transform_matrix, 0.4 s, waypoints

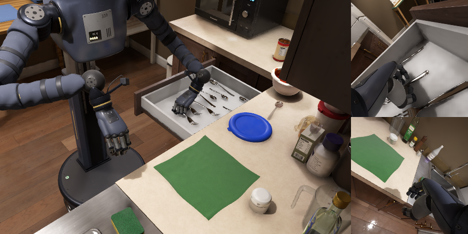R 542 -188 1023, 0 0 -100, 100 1 0, 34, tips 15 22 125, 21 71 126, 4 71 125, -12 72 122, -27 74 109. L 302 320 763, 0 0 -100, 6 100 0, 11, tips 17 -28 106, 18 -66 108, 6 -43 74, -10 -40 66, -22 -39 60. Base. Camera 1175 -554 1741, -56 54 -63, 65 76 7
right matrix: -0.008 1.000 0.001 0.542 1.000 0.008 0.000 -0.188 0.000 0.001 -1.000 1.023; gripper: 0.034; thumb: 0.015 0.022 0.125; index: 0.021 0.071 0.126; middle: 0.004 0.071 0.125; ring: -0.012 0.072 0.122; little: -0.027 0.074 0.109
left matrix: -0.998 0.058 -0.001 0.302 0.058 0.998 0.000 0.320 0.001 0.000 -1.000 0.763; gripper: 0.011; thumb: 0.017 -0.028 0.106; index: 0.018 -0.066 0.108; middle: 0.006 -0.043 0.074; ring: -0.010 -0.040 0.066; little: -0.022 -0.039 0.060
base: 0.000 0.000 0.000

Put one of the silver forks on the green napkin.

right matrix: -0.007 1.000 0.001 0.541 1.000 0.007 -0.002 -0.188 -0.002 0.001 -1.000 1.023; ring: -0.012 0.071 0.122
left matrix: -0.998 0.057 0.000 0.301 0.057 0.998 0.001 0.320 0.000 0.001 -1.000 0.752; gripper: 0.012; index: 0.017 -0.066 0.108; middle: 0.006 -0.043 0.073; ring: -0.010 -0.040 0.065
